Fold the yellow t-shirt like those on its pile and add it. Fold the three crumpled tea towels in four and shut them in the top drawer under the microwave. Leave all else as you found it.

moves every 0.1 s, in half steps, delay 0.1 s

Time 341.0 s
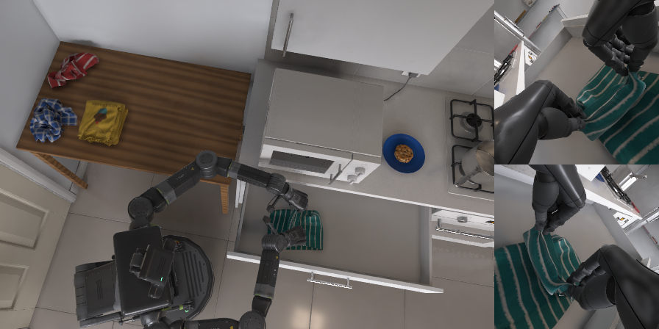C571 R566898303515599499589487543000t516542623i523554627m503546624r487547622l472549609e516848216 L570898334515599498410515542000t515455625i522446627m503450626r487453622l473451609e469863371

R450530501501504513500 L451530509503504512500
R457530498502504511500e500512503 L457530508505504511500
R461534499500504510500e500512503 L462530507503502510500
R467534498500504507500 L466532505502502507500
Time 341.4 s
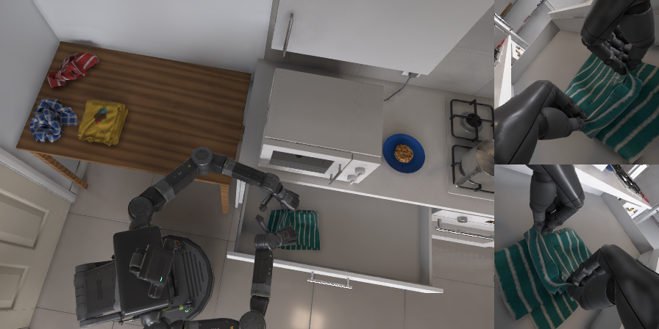C571 R556904304508600500591493541000t516542623i523554627m503546624r487547622l472549609e517850215 L560904335508600499411508544000t515455625i522446627m503450626r487453622l473451609e464865376

R470536498498502506500 L471534506501502506500
R477530498499502504500 L476530505502502504500
R480528497 L481526506502502504500
R486520495 L488518503
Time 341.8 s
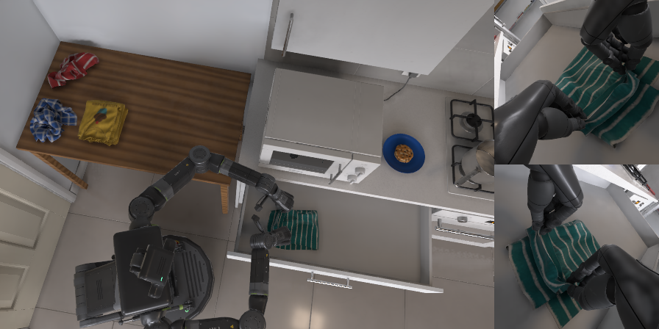C571 R551910305504600500592496539000t516542623i523554627m503546624r487547622l472549609e517853216 L555910335505600499411505546000t515455625i522446627m503450626r487453622l473451609e460868378

R494508495499500502500
hold
L498500503
hold
R498502493
R493504490499504502500 L494502501502498501500e500492500
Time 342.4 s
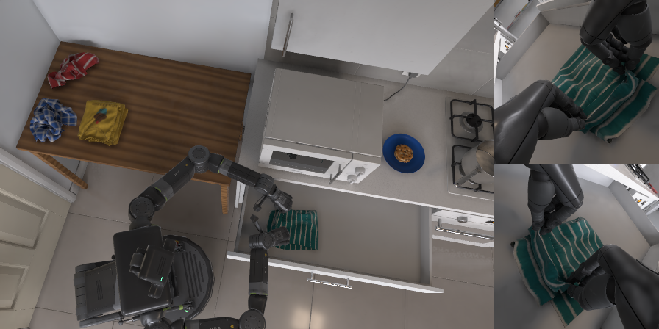C571 R550911305504600500592497539000t516542623i523554627m503546624r487547622l472549609e517854216 L554912336504600499411504546000t515455625i522446627m503450626r487453622l473451609e459868379

R489506485499506502500 L488504499502496504500
R486508482500508503500 L484504501502494504500
R483510480499508504500 L482508501502494504500
R483510480499508504500 L482508501503492502500
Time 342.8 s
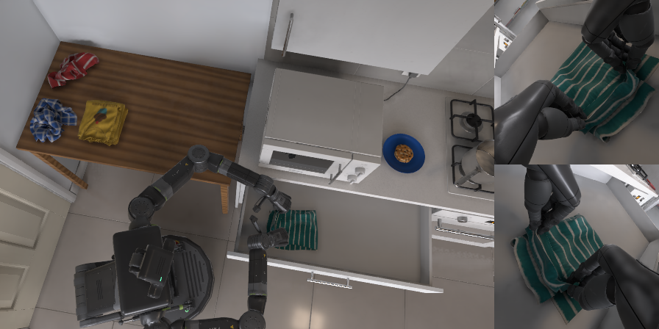C571 R548912304503600500593497536000t516542623i523554627m503546624r487547622l472549609e516855215 L552912335502600499410503544000t515455625i522446627m503450626r487453622l473451609e459867379

R483510480498510503500 L482506501503492502500
R484510478498508503500 L483506503503494502500
R487508481498506503500 L486506505502494504500
R492508484 L492504507503496502500
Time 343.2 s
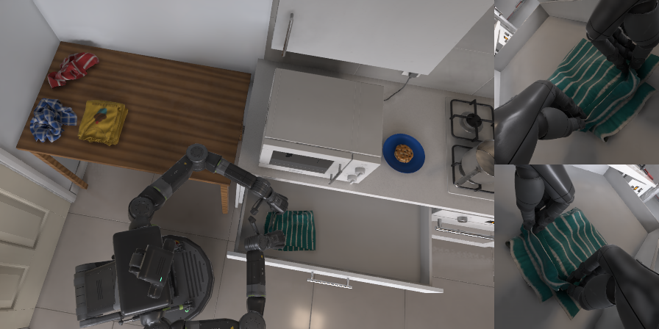C571 R545913301501600501595499531000t516542623i523555627m503546624r487547622l472549609e516856214 L549914334501600499409501541000t515455625i522446627m503450626r487453622l473451609e457868381

R495506486
R498504489497502500500
R498504489
hold
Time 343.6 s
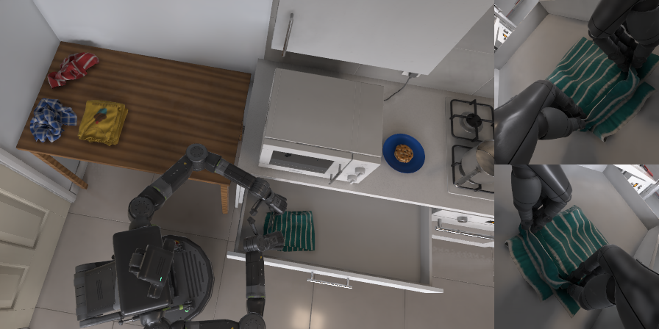C571 R544914301500600501596499529000t516542623i523556627m503546624r487547622l472549609e516856213 L548914333500600499408500540000t515455625i522446627m503450626r487453622l473451609e457868381

Lt505462479i496527487
Lt503474487i497517492m501504495r500495501l498495501
L499500509504496501500t501501498i499499499m500492500r500487501l498487501
L497500510t501516500i500486500m500483500r500479500l499481500
L496500509503496500500t502522500i501484499m500485499r501482499
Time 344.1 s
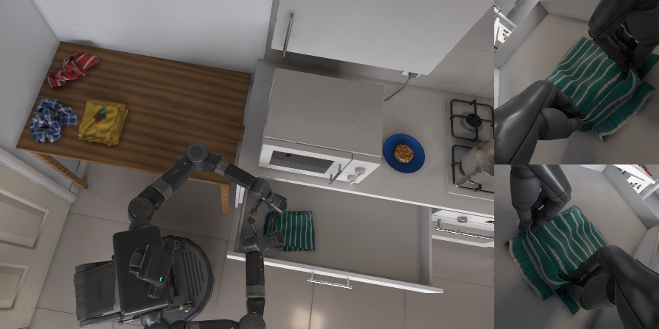C571 R544914301500600501596499529000t516542623i523555627m503546624r487547622l472549609e516856213 L548914334500600500408500539000t513455624i520445627m503446626r487448622l471446610e457868381

L494500508t501522500i500485498m500487498r501487498l501493499
L495500506502496501500t500510500i500494499m500492498r501491498l501494499
L494500505i500499500m499495499
L491500506503496500500t500499500
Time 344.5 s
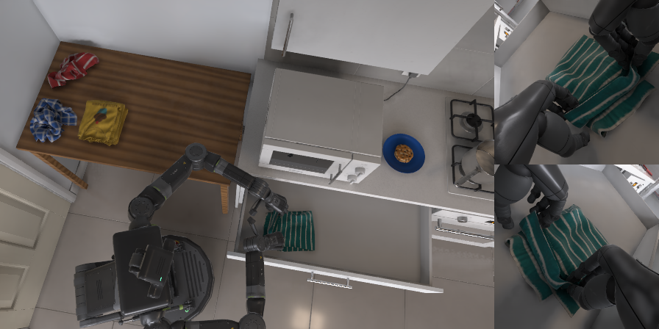C571 R544914300500600501596499529000t516542623i523555627m503546624r487547622l472549609e516856213 L547914334500600500407500538034t515477624i521429625m505428624r488427621l472431609e456868381

L488500506r501500500
L486500505i500501500m498501501r501502501
L482500507m497502501r500503501
L477502508m497503501r500503501
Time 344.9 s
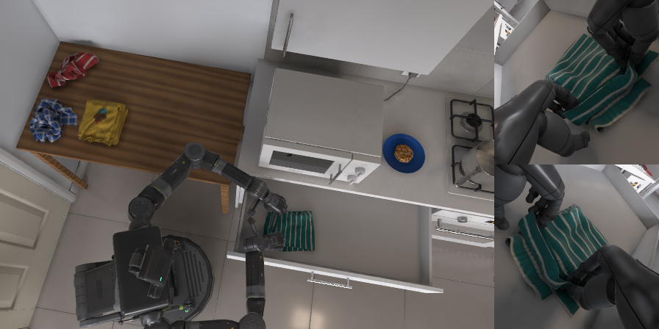C571 R544914300500600501596499529000t516542623i523555627m503546624r487547622l472549609e516856213 L545914335500600500407500537034t515476624i521429626m505426624r488425621l472427609e454868382

L472502507i500501499m497503500r500503500
L472500507502498501500i500502500m498504500r501503500
L478500506i500501500r501503500
L481500506m498504499
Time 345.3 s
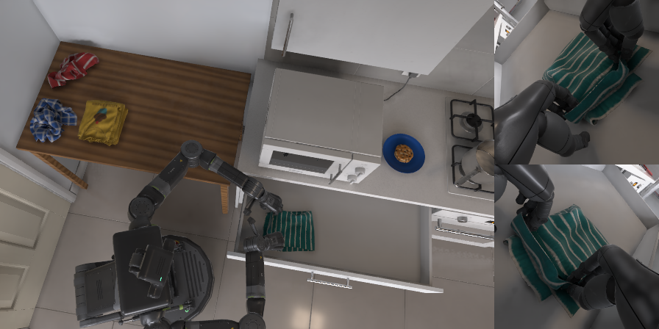C571 R544914300500600501596500529000t516542623i523555627m503546624r487547622l472549609e516856213 L540914335500600500407500537033t515476624i521430625m504427626r487428622l472427609e451868385

L484496505i500499500m498504499
L488488506m498504499
L491482506m499504499
L494480505m499505499
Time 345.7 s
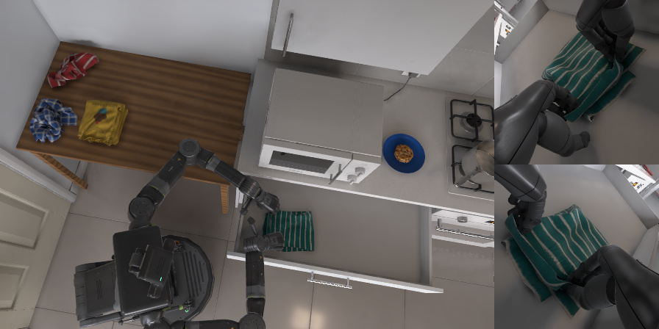C571 R544914300500600501596500529000t516542623i523555627m503546624r487547622l472549609e516856213 L537914335500600500407500537033t515476624i521430625m504428626r488430622l472427609e448867386

L502478504r500500499
L508478503502500501500
L514478501502502501500m498505499
L519476501503502500500
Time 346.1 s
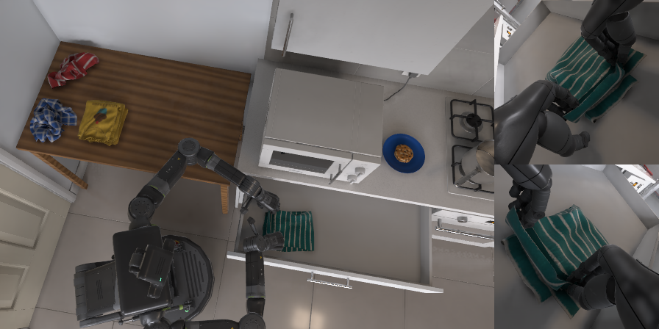C571 R544914300500600501596500529000t516542623i523555627m503546624r487547622l472549609e516856213 L537909335499600500407499537032t515476624i521430625m504429626r487430621l472427609e449866386

L523474499501502498500
L523474499
L516482502
Lr501500500
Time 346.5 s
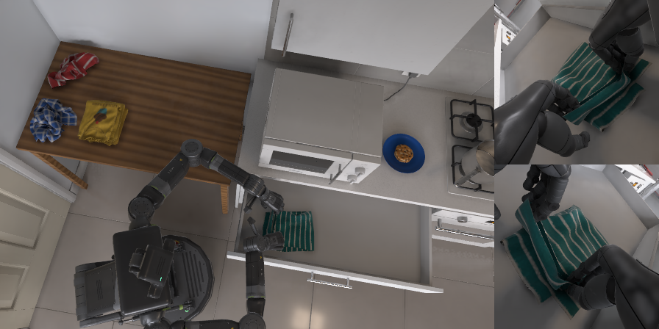C571 R544914300500600501596500529000t516542623i523555627m503546624r487547622l472549609e516856213 L541905334499600500408500539032t515476624i521430625m504431625r487430621l472427609e453865384

L502494507503498500500
hold
hold
Rt504532482 L500502503501500498500m499503499r500500501
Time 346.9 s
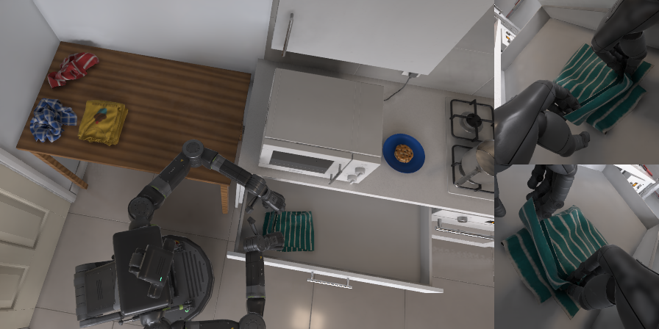C571 R544914300500600501596499529000t516542623i523555627m503546624r487547622l472549609e516856213 L542905334499600500408499540032t515476624i521430625m504431626r488430621l472427609e454864384

R498504493t502522489i496482492m502499497r500505500l499505501 L500510503501504498500
R498502493497498500500t500500498i498501499m501512501r500513500l499512501 L500514503503506500500
R496500495t499484501i499510498m501519501r499520500l500518500 L499514502503506500500m499502499r501500500
R495500494499498502500t498479502i502512498m501515500r500516500 L498514499501506498500r501500499e500500500
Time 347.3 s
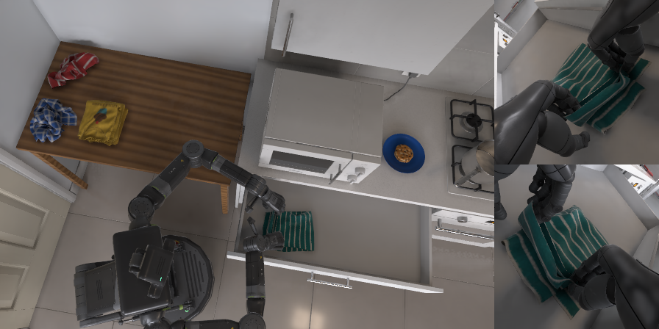C571 R544914300500600501595500530000t517544622i520560627m504552624r487556622l471557610e516856213 L542907334499600500410499543031t515476624i521430625m504432625r487430622l472427609e454865383

R494498498499498502500t498479502i501512498m501515500l501506499 L496516495500508500500m499500499
R493496500500496500500t500492501i500506500m500507501r501504500l501505499 L496512495500508500500m500499500
R493496500t500499500 L496512495500508500500r500499500
R490496500500498500500i500499500 L495508496500506500500m501498500
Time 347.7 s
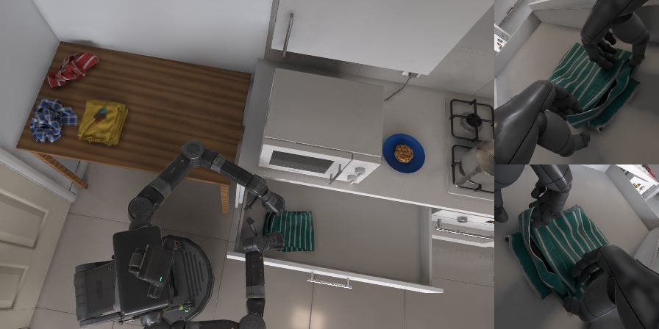C571 R543914300500600500595500532032t515523624i521570625m504569625r487569622l473569609e517856213 L542910334500600500412499548031t515476624i521430625m503432624r488430622l472427609e453866384

R489498502500498500500m500499500 L491506496500504500500m501498500
R483498503i500499500 L485504497m501498501
R479498502500498500500e500494503 L480504497500502500500
R476498502500496500500 L474504498
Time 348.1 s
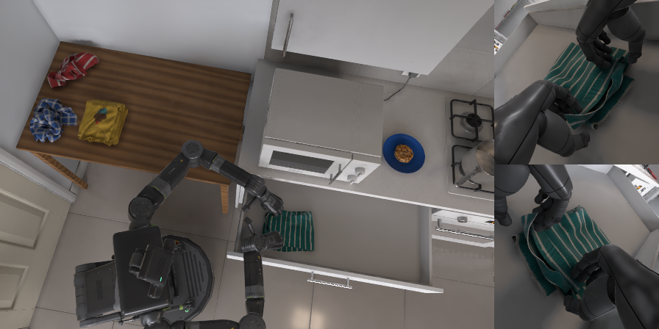C571 R540914301500600500595500533029t515524624i521569625m504569625r488569622l473571609e516856213 L540912334500600500413499550032t515476624i521430625m504430625r488429622l472427609e452867384

R473496503 L471502499500502500500
R473498503500498500500 L473500500
R478496503500498500500 L477498498
R482494501500498500500 L481496499502502501500
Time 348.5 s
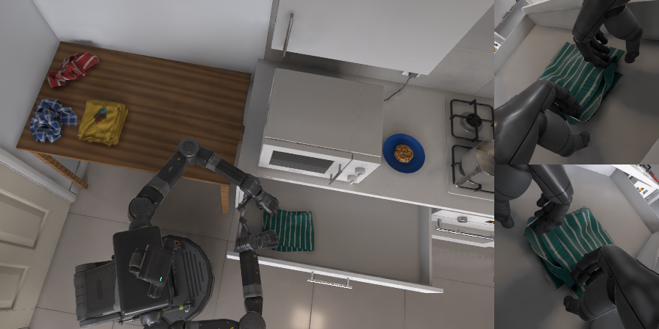C571 R535914302500600500594500535029t515524624i521569625m504569625r488569622l473571609e517855214 L535913334500600500414500551032t515476624i521430625m504430625r488429622l472427609e448867386

R484490501 L484490498502504501500
R487484501 L487484498
R493480500 L491482499500502500500
R496478499 L496478499
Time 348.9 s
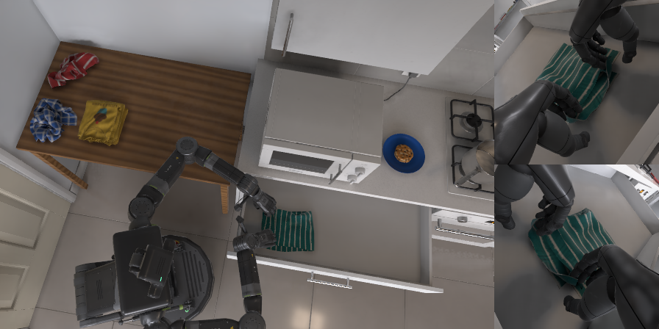C571 R533912302500600500594500535029t515524624i521569625m504569625r488569622l473571609e517855214 L532911334499600501415499552032t515476624i521430625m504430625r488429622l472427609e446866388

R498476499 L500476497500502500500
R498470499 L501472496
R498466499 L502468497
R498462499 L502462497
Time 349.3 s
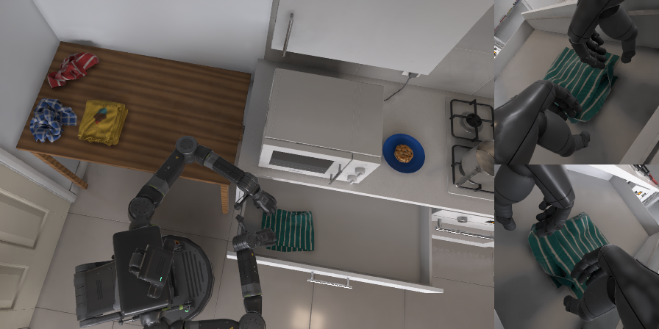C571 R533906303500600500594500535029t515524624i521569625m504569625r488569622l473571609e517852214 L532906334499600501415499553032t515476624i521430625m504430625r488429622l472427609e447865388

R498462499e500476500 L504462498500502500500
R500460500e499472502 L508462496
R497462500 L508464496
R498472499 L505474496
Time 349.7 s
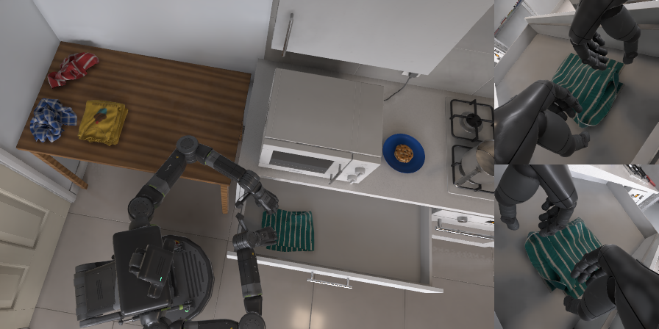C571 R533899303500600500594500535029t515524624i521569625m504569625r488569622l473571609e517848214 L533899334499600500416499554032t515476624i521430625m504430625r488429622l472427609e448862387

hold
hold
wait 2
R498488496501498498500 L504496498500496500500
R498478496502498497500 L510498497502492501500
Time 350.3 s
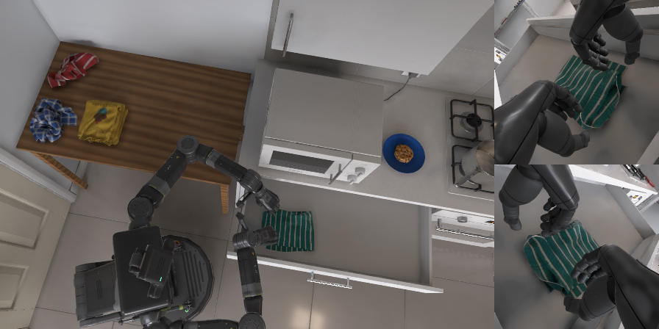C571 R532897303500600500594500535029t515524624i521569625m504569625r488569622l473571609e516846214 L534897333499600501416499554032t515476624i521430625m504430625r488429622l472427609e449861387

R498468493504498495500 L514498495502490504500
R497466490502496494500 L516500495502488504500
R498462486502496494500 L516502495502486504500
R497462480502494494500 L516504495502484504500
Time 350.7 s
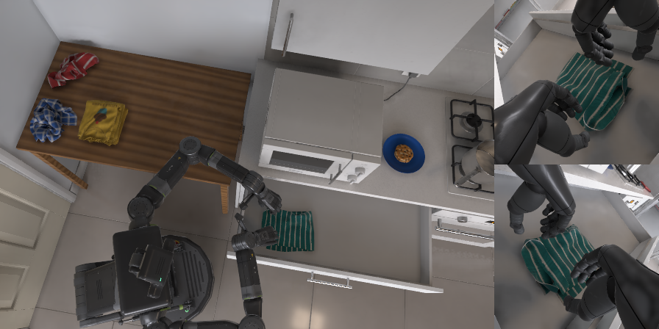C571 R532892302503600501593497537029t515524624i521569625m504569625r488569622l473571609e516844212 L537897333497600501413497548032t515476624i521430625m504430625r488429622l472427609e452861385

R499458474504494495500 L518504496504482505500
R497458470504494495500 L518504496504482505500
R497458463503496492500 L518506496504482505500
R496456458503496492500e494476454 L518508496504480505500e522492484
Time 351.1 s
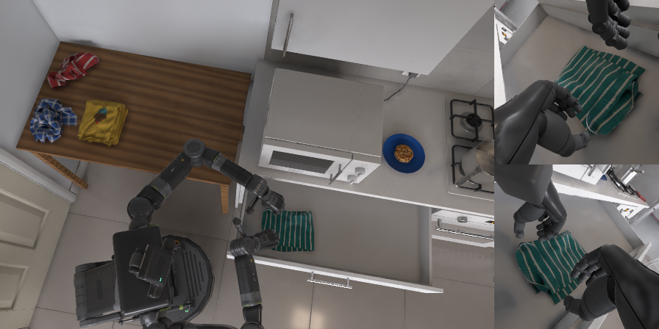C571 R532884298507600503591493541029t515524624i521569625m504569625r488569622l473571609e516840206 L540898333493600502408493537032t515476624i521430625m504430625r488429622l472427609e456860382

R497456456503494492500 L516510495504480505500
R498458452503494492500 L514510495501480506500
R499460447503494492500 L512512497502480507500
R498462444505494494500 L512512497504480505500
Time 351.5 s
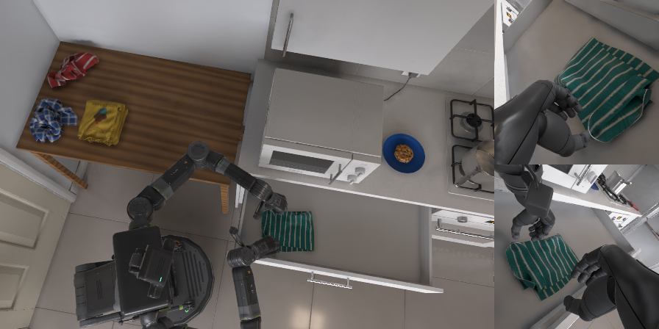C571 R532875289512599506589486544029t515524624i521569625m504569625r488569622l473571609e514836196 L544901332488599503404488524032t515476624i521430625m504430625r488429622l472427609e461859379

R499462437507492490500 L511512495502482504500
R503464428508490486500 L508516496502484504500
R506466418509488484500e459508396 L506518495502486504500
R510468408508488486500e448512388 L505520494499488504500
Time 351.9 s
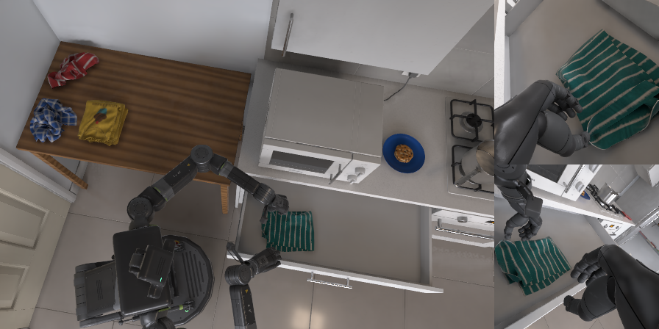C571 R533868277519598511585478548029t515524624i521569625m504569625r488569622l473571609e510836180 L546904332484599502402484511032t515476624i521430625m504430625r488429622l472427609e464860376

R512472402509488487500e435520386 L505520496499488504500
R514474403509490487500 L505520496500488503500
R514476403508490489500 L504518495500488503500
R513482408507492490500 L501520496500490503500
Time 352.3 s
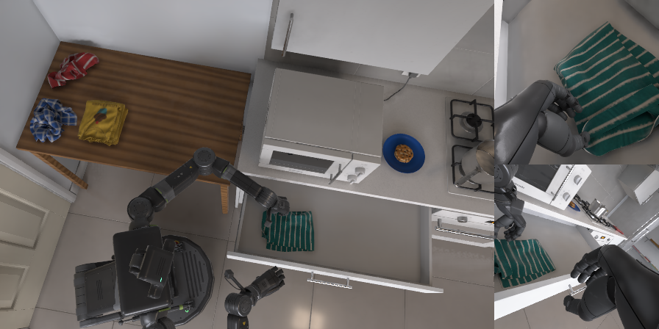C571 R536862257528594520578466553029t515524624i521569625m504569625r488569622l473571609e497840157 L548908331481598501402481502032t515476624i521430625m504430625r488429622l472427609e466861374

R513482418506492492500 L501516498500492503500
R510484433503494492500 L501514498500492503500
R505490459502496494500
L497502500
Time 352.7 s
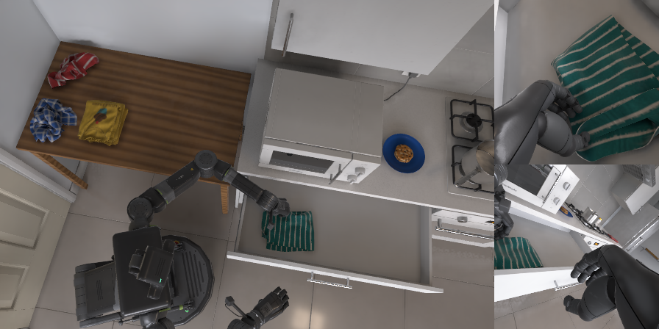C571 R539858240532591525572459555029t515524624i521569625m504569625r488569622l473571609e482845142 L548912330479598500402479495032t515476624i521430625m504430625r488429622l472427609e468863372

hold
hold
hold
hold
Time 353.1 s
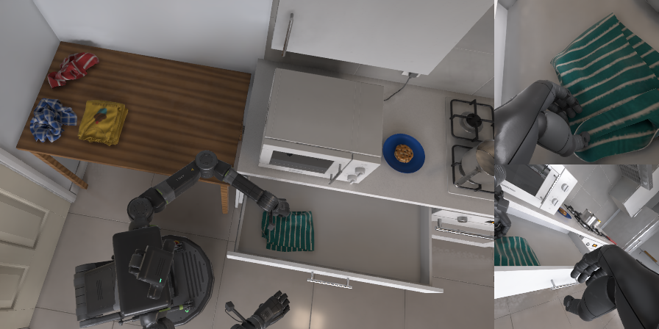C571 R539858238533591526571458556029t515524624i521569625m504569625r488569622l473571609e480845140 L548913330479598500402479494032t515476624i521430625m504430625r488429622l472427609e468863372

hold
R498496503 L498496503
hold
hold
hold
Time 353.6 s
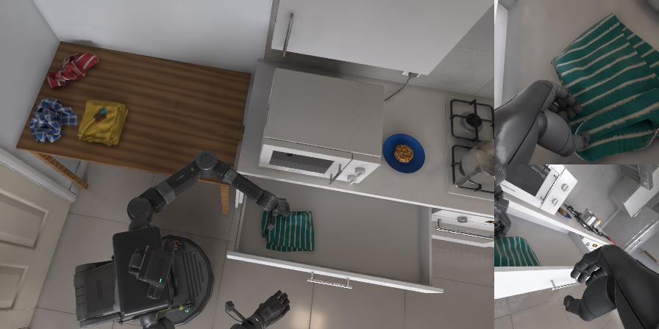C571 R539858239533591526571458556029t515524624i521569625m504569625r488569622l473571609e480845140 L548913330479598500402479495032t515476624i521430625m504430625r488429622l472427609e468863372

L484498501500494500500
R496498502 L472500502500488500500
L464500501500484500500
L465500497500482500500
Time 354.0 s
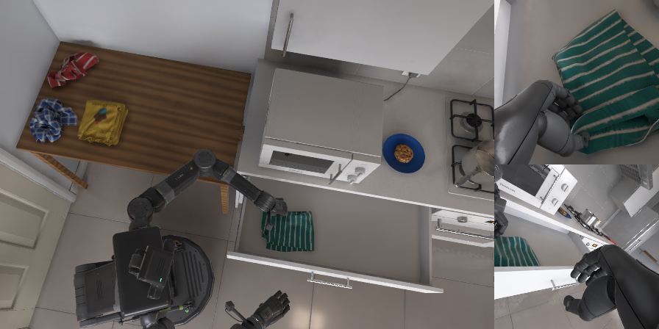C571 R539858239533591526572458556029t515524624i521569625m504569625r488569622l473571609e480845140 L545913330479598499403479489032t515476624i521430625m504430625r488429622l472427609e466863373

L469498492500480500500e493496510
L472500487500480500500e496494505
L475498480500480500500
L477498473500480500500
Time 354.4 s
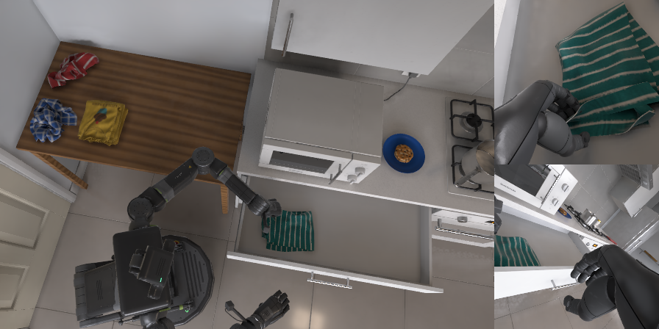C571 R539858239533591526571458556029t515524624i521569625m504569625r488569622l473571609e480846141 L539913328479598496405479476032t515476624i521430625m504430625r488429622l472427609e464863375

L481500469500484500500
L486498465500488500500
L490498463500492500500
L491498461500494500500
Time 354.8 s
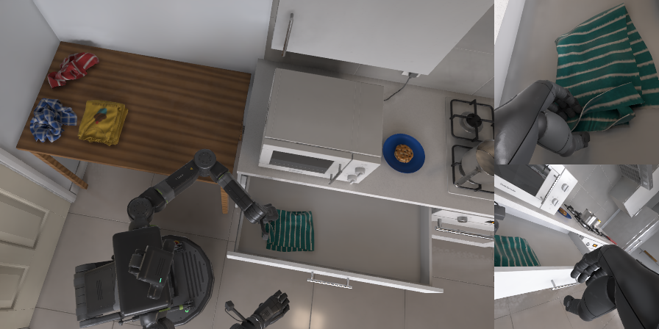C571 R539858239533591526572458556029t515524624i521569625m504569625r488569622l473571609e480845141 L536913321480598494408479466032t515476624i521430625m504430625r488429622l472427609e466863373

L491500461500496500500
L493498462500496500500
L491498461
L489498460
